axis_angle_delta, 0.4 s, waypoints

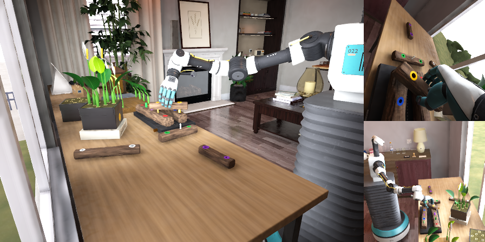R 487 -636 109, 25 -9 -96, 66 74 10, 37, tips 15 21 125, 21 72 126, 4 72 125, -12 71 122, -28 68 109. Base. Camera 1129 211 383, -62 -72 -32, -76 65 -2

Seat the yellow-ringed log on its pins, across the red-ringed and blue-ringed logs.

position: -0.1 -0.1 -1.1; rotation: -0.61 -0.77 0.18 0.1; gripper: 2.2; thumb: 0.0 2.4 -0.6; index: -0.1 -1.3 -0.3; middle: 0.0 -0.9 -0.3; ring: 0.0 -0.4 -0.1; little: 0.0 0.0 0.0
base: 0.0 0.0 0.0
